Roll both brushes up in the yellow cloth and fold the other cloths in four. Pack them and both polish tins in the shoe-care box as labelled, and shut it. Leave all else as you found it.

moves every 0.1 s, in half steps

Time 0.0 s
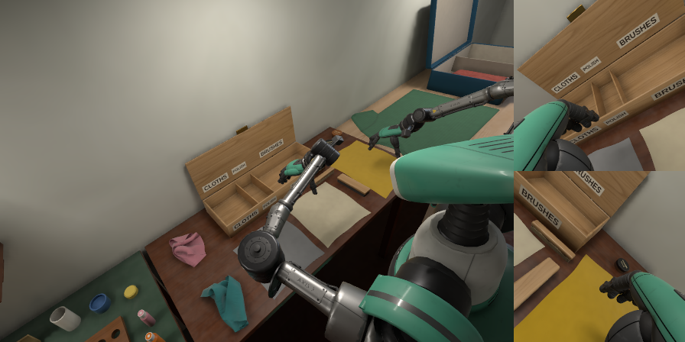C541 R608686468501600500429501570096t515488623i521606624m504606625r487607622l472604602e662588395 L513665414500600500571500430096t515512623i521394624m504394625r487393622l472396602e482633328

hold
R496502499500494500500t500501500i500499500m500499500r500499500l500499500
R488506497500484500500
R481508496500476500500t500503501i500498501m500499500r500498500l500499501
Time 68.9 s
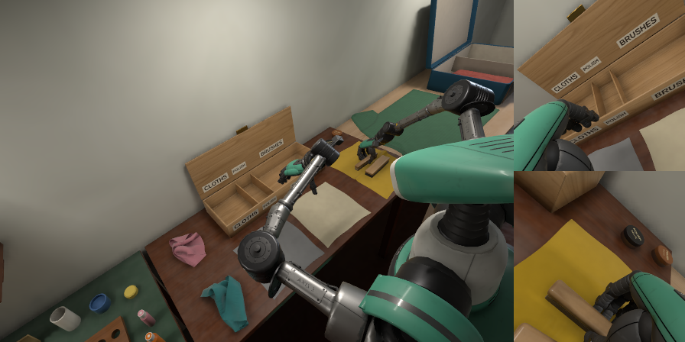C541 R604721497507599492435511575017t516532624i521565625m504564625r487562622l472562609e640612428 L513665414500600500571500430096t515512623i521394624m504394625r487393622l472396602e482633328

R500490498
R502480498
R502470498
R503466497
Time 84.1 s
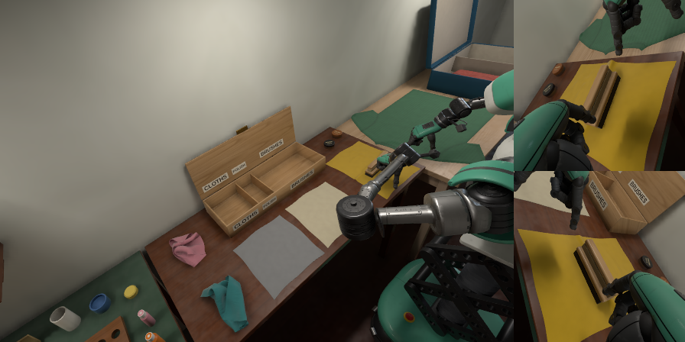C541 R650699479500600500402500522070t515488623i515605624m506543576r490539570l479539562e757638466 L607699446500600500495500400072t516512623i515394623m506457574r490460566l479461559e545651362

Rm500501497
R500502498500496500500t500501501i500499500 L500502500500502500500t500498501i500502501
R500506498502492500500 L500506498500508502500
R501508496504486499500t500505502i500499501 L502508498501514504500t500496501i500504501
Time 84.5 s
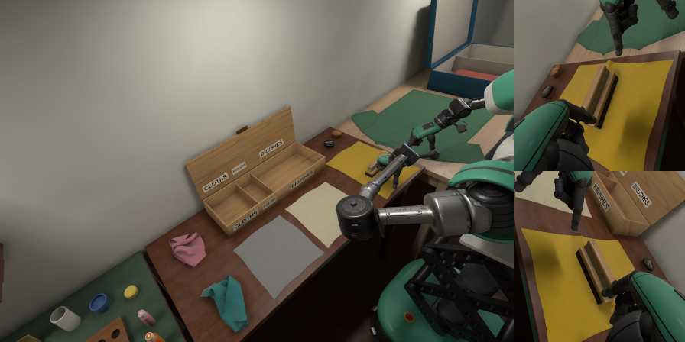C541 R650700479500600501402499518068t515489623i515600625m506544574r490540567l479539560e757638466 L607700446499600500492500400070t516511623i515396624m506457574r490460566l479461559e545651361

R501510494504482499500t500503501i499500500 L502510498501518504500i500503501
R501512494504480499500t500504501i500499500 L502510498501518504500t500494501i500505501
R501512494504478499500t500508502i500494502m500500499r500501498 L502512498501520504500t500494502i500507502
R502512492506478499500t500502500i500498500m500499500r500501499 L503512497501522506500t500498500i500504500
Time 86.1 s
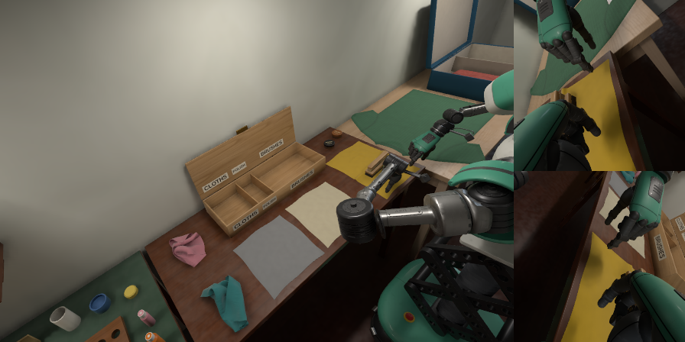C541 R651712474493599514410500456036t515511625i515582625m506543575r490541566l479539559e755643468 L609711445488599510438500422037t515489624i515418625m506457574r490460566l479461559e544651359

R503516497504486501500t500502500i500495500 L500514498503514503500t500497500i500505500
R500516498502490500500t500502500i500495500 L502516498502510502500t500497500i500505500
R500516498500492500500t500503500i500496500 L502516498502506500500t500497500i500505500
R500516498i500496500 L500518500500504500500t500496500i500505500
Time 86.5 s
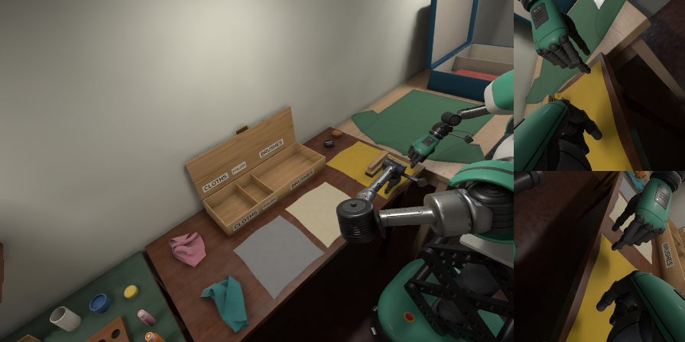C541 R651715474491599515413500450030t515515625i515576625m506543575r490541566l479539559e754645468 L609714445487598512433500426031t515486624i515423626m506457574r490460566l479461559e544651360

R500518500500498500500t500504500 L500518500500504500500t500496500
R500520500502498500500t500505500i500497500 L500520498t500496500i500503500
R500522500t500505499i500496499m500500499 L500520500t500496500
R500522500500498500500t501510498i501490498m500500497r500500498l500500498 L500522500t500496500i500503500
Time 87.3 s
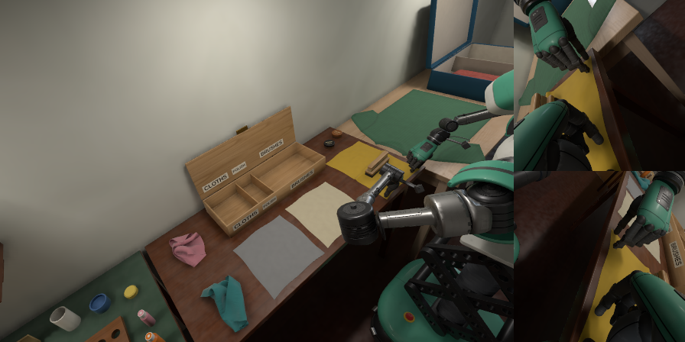C541 R651722474491598515414500448018t515524624i515570625m506543574r490540565l479539559e753649469 L609721445487598513431500428020t515479624i515430625m506457574r490460566l479461559e545654360

Lt501489498i501509498m500500497r500500497l501500497
Rt500498500 L498512500m500500497r500500497
Lt501495499i501507499m500500497r500500497l501499497
Lt500501501i501503500m500500497r500500497
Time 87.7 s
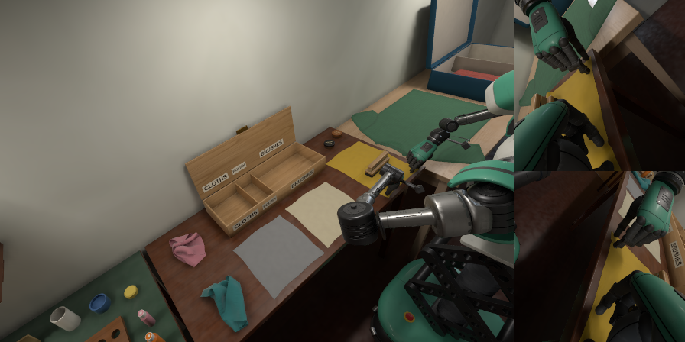C541 R651722474491598515414500448018t515523624i515570625m506543574r490540566l479539559e753649469 L610721445488598513431501428008t515469622i515434624m506457570r490460562l479460556e545655360

Rt501498501 Lm500500497r500500497l500500498
Ri500502501 Lt500503501i500501500m500500497r500499498l500499498
Lm500499499l500499499
R500508500t501505499i501496499m500500499 L497510497t500505501i500500501m500499501r500499501l500500501
Rt501511498i501490498m500500497r500500497l501500498 L498508500i500498501m500500507r500500506l500501506
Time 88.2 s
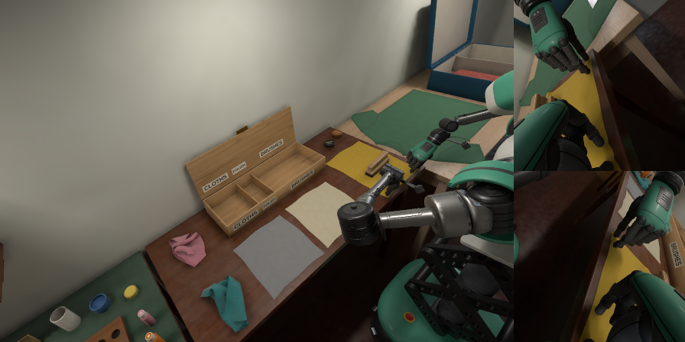C541 R651722474491598515414500448018t515524624i516569625m506543574r490540566l479539559e753649469 L610721445488598513431501428010t515470623i515434625m506456568r490459561l479460555e545655360

R498506500t502516496i502485496 L498506500t500506502m500500504r500500503l500501503
R496504499t502518496i502484496m500500497r500500497l501500497 L500504500t500502501i500500501m500500505r500500504l500501504
R497502497t502515496i501487496m500500497r500500497l501500497 L502504502t500497500i500504500m500500502l500500501
R497500497t501510497i501492498m500500497r500500497 Lt501489497i502511497m500500499r500500499l500500499
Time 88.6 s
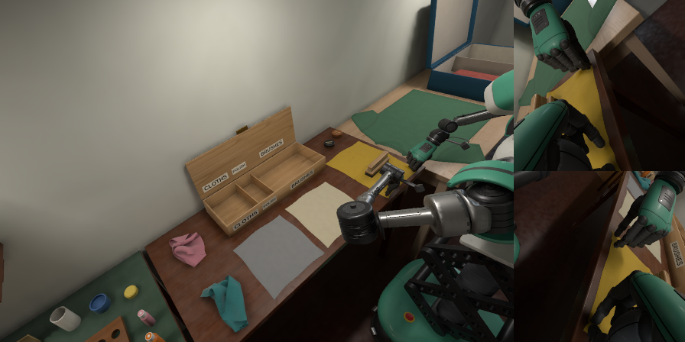C541 R651723474491598515414500448000t516539621i517554621m506543570r490540562l479539556e752650469 L610721446488598512431500428010t515471624i515436625m506457573r491459565l478461559e545655361

R497500497t500506499i500495499m500500497r500500497l500500498 L502506502t502480494i503518494m500500497r499500497l501500497
R495500497t500502500i500499500m500500497r500500497l500500498 L504504501t502482494i503517494l501499497
R495500497t500503500i500498500m500500497l500500498 L505502503m500500497r500500497l501499498
R495500497t501505499i501495499m500500497r500501497l500501498 Lt500495499i500505499m500500497r500500497l501499498
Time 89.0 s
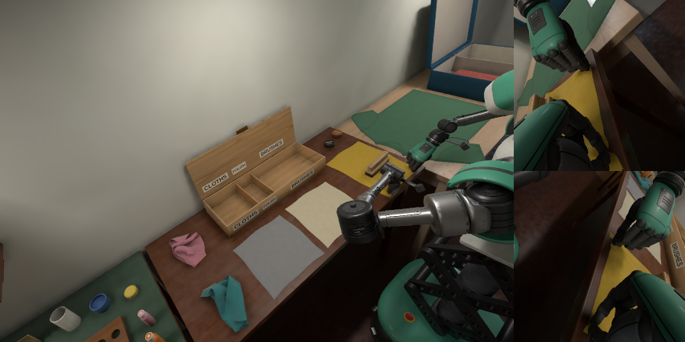C541 R650723473491598515414500448000t515540622i517555622m507543566r491540559l479539553e752650469 L611722446487598512431500428000t516458620i518448621m506457570r490459562l479460555e546655362

R495500497t501506499m500500497 L503500503t499501501i499499501m500500497l500500498
R495502497t501510497i501491497m500501498l500501499 L503500503t500499501i500501501m500500497r500500497l500500498
R494502499t502514495i502487495m500501498r499501499l500501499 L503500505t501495499i501503499m500500497l500500498
R496502499 L501502504t501492498i501506498m500500497r500499497l500499498
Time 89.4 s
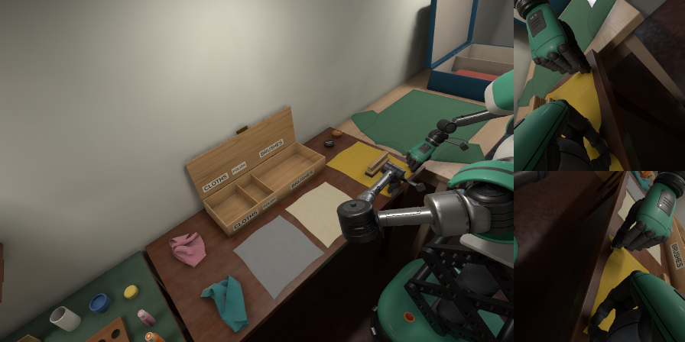C541 R649723473491598515414500448000t516540622i517554623m507544563r490541557l478541552e751651469 L611721447487598512431500428000t516459622i517448623m507456566r490460559l479460553e546655363

R496502499t502515494m500501499r499501499l500501499 L501502504t501490497i501509497m500500497l500499498
Ri503486494r500502499l500501499 L502502502t501489496i501510496m500499498
L502502502t502487495i502512495r500499499l500499499
Lt502486495i502512495m500499499
Lr500499499
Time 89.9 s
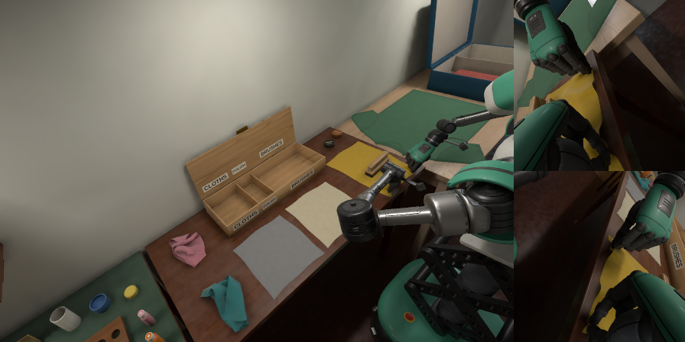C541 R648722472491598515414500448000t517540622i519553623m507545563r490543556l478542551e751652470 L611721447487598512431500428000t515458622i517449623m507455563r490458556l478458551e546656363

Lr499499499
R500504498i500486494 Lt502485494i502513494
hold
Rt501516494
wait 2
Ri503485494
hold
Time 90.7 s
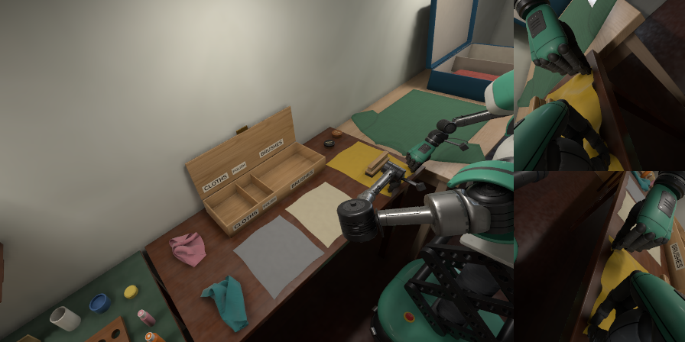C541 R648722472491598515414500448000t515540623i517554624m507545563r490543556l478542551e751652469 L611721447487598512431500428000t515458622i517449623m507455563r490457556l478458551e546656363

Rt502517494
R500504500i501485493
Rt501518493
Ri502484493
hold
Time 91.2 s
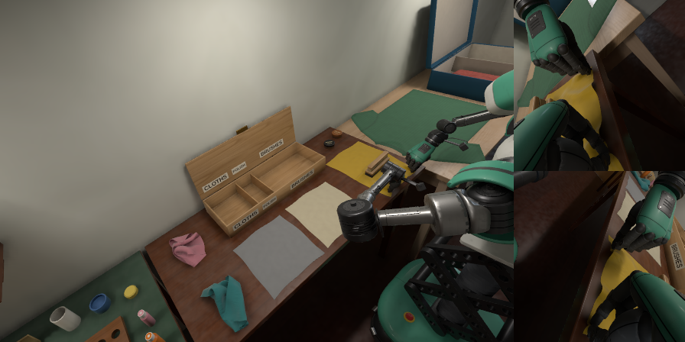C541 R648722472491598515414500448000t515540623i516554624m507545563r490543556l478542551e751652470 L611721447487598512431500428000t515458622i517449623m507455563r490457556l478458551e546656363

R500500502 L500500502
R502496502t502517493 L497496503
R499490506498500500500 L497490505498500498500
R496484507t502514495i496488495 L495484505
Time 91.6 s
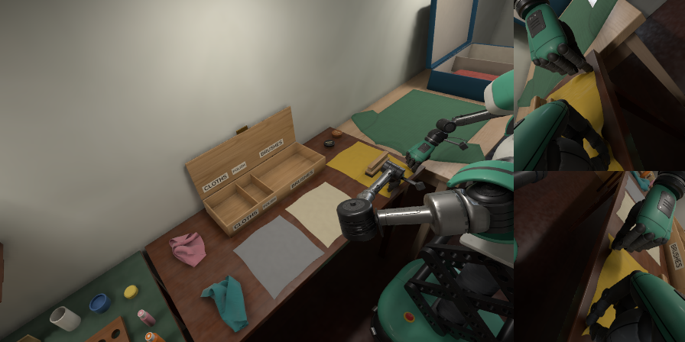C541 R648722473491599515414500448000t514543622i523550624m507545563r490543556l478542551e751652470 L611721447487599512431500428000t515458622i517449623m507455563r490457556l478458551e546655363

R496480507498500500500t503506498i495495498 L493480505498500498500
R496478507498500498500t503498502i496501501 L493478505t500502502i499497502m500501512r501502510l501503509
R496478509497500497500t506500501i500498500 L492478506498500498500t500501502
R495478511t506491504i498508503m500499505r500498505l501498504 L492480506497500497500t500500502i500499502
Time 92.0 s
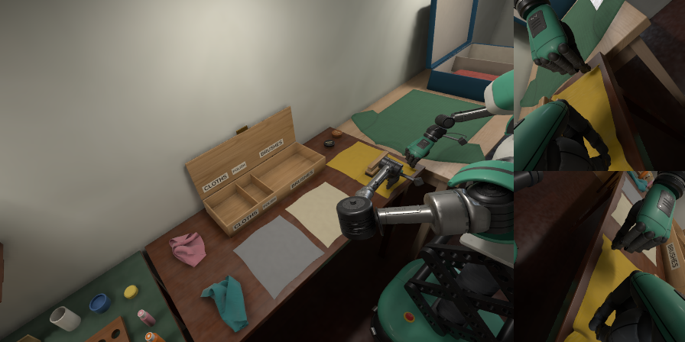C541 R647717474492599513414500448000t508547621i518547623m507545563r490543556l478542551e750651470 L610716449489599511431500428000t515459624i516446625m507457572r490460563l479461557e545653363

R495476513496500499500t507495504i499504503m500498512r500497510l501497509 L490480508497500497500t500497501i500503501
R491474514497500497500t507500501i499501500m500499510l501498507 L488476509497500497500i500504500
R491480512497500497500t508510497i501491496m500500503r500500502l500500502 L490480510497500497500t501491497i501509497m500500499r500500499l500500499
Rt508508498i501492497m500500497r500500497l501500497 Lt502483493i503516493m500500497r500500497l500500497
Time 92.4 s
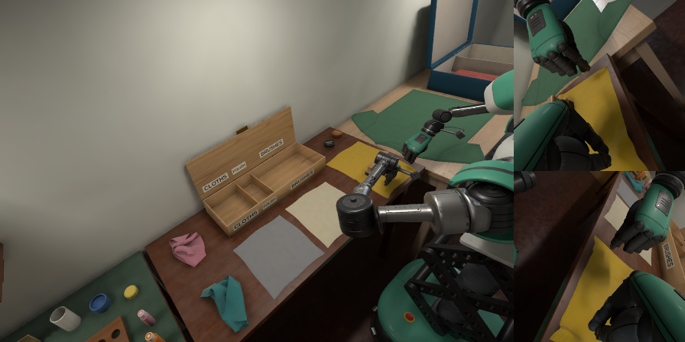C541 R645713477494599510414500448000t508546622i518545624m507544573r490540565l479539558e749652472 L608712450491599508431500428000t514458625i516447626m507456574r491459566l479461560e545651364

Rt507497502i500505502m500500497r500500498l500500498 Lt501491497i501508497l501500497
Rt506496502i500507502m500500501r500500501l500500501 Lt501495498i501505498m500500497r499500497
Rr500500503l500500503 Li501504499m500500497r499500497l501499497
Rm500500503 Lt501496498m500500497
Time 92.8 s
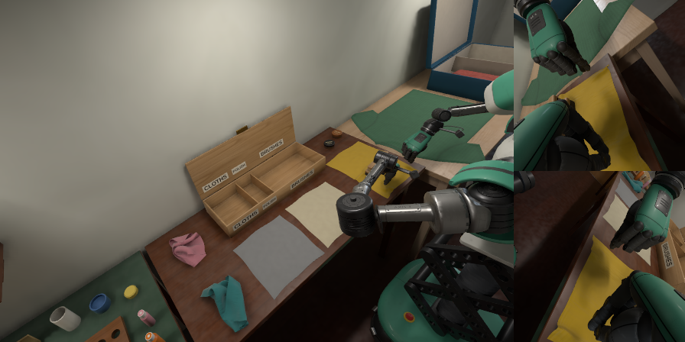C541 R645713477494599510414500448000t508545622i518547624m507544571r490540563l479539557e748652472 L608712451491599508431500428000t514458624i516447626m507456571r490459562l479461557e545650364

Ri500505502r500500502 Lm500500497r500499498l500499498
R500498500t505497501i500506502m500500502l500500501
hold
Rt505499501i501502501 Li501504499
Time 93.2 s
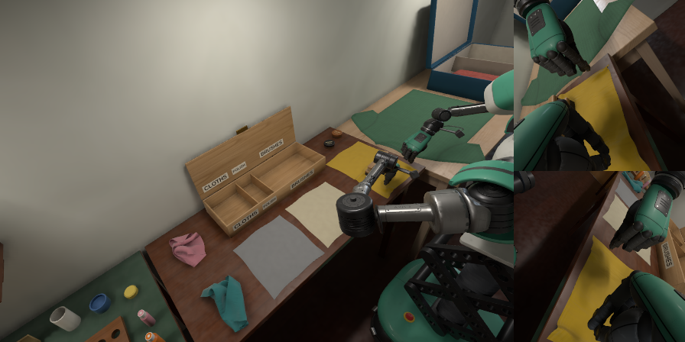C541 R645712477494599510414500448000t508545622i519548625m507543574r490540565l479539559e748652472 L608712451492599508431500428000t514458624i517447626m507456568r490459560l479460554e545650364

R500500500t504500500i501500500m500500498r500500498l500500498
Ri501500500m500500497r500500497l501500497 Lt501498499i500499500m500500501
Rt504496501i500504501 Lt500512502i500490502m499501514r500502505l501500502
Rt504497501m500500499r499500500l501500500 Lt499533503i499467502m498489539r499501529l502505514
